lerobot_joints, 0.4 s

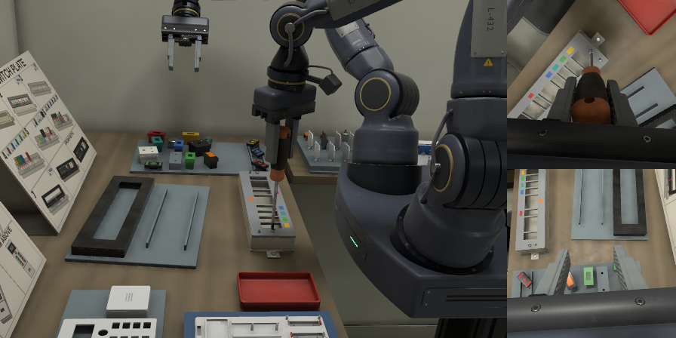R joints 45 36 31 57 3 97 73, 499 -379 265, 1 67 -75, 100 -1 0, 49. L joints -91 41 -66 112 23 61 143, 322 7 198, 0 0 -100, 79 62 0, 33. Torso joints 505. Base. Camera 481 869 529, -12 -91 -38, -99 10 7
{"right_j1.pos": 45.2, "right_j2.pos": 36.3, "right_j3.pos": 31.5, "right_j4.pos": 57.0, "right_j5.pos": 2.7, "right_j6.pos": 97.3, "right_j7.pos": 72.7, "right_grip.pos": 44, "left_j1.pos": -91.1, "left_j2.pos": 41.0, "left_j3.pos": -66.4, "left_j4.pos": 112.3, "left_j5.pos": 22.5, "left_j6.pos": 61.1, "left_j7.pos": 142.9, "left_grip.pos": 30, "t1.pos": 505.3, "forward.pos": 0.0, "left.pos": 0.0, "turn_left.pos": 0.0}

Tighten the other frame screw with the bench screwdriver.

{"right_j1.pos": 45.2, "right_j2.pos": 36.2, "right_j3.pos": 31.5, "right_j4.pos": 57.1, "right_j5.pos": 2.7, "right_j6.pos": 97.3, "right_j7.pos": 72.7, "right_grip.pos": 44, "left_j1.pos": -91.0, "left_j2.pos": 36.0, "left_j3.pos": -64.1, "left_j4.pos": 109.6, "left_j5.pos": 16.3, "left_j6.pos": 64.5, "left_j7.pos": 131.6, "left_grip.pos": 0, "t1.pos": 505.3, "forward.pos": 0.1, "left.pos": 0.0, "turn_left.pos": 0.0}
